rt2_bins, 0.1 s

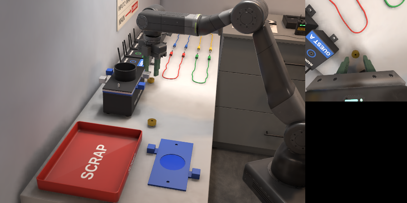R 533 377 904, 0 0 -100, -88 -47 0, 44. Base. Camera -682 848 1483, 81 -32 -48, -35 -94 5

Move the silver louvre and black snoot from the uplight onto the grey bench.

0 120 132 143 128 130 103 154 128 128 128
